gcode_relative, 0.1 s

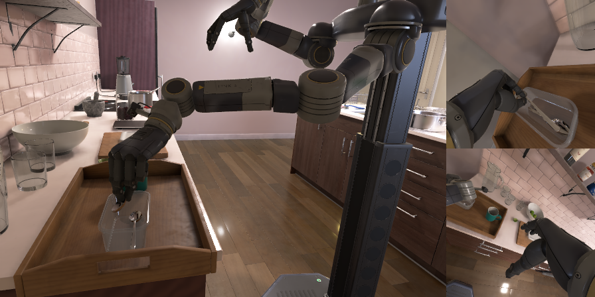R 468 47 409, 0 0 -100, 100 0 0, 96, tips 15 -12 123, 21 106 124, 4 106 125, -13 107 122, -28 104 102. L 709 422 109, 11 22 -97, -55 -80 -25, 0, tips 15 -40 124, 17 -53 125, 6 -44 67, -10 -42 60, -21 -40 55. Camera 589 939 361, -12 -95 -28, -99 11 5

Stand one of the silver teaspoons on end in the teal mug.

T2 G91 G1 X2.2 Y-4.2 Z3.0 A0.9 B0.0 C-0.8 S0.0
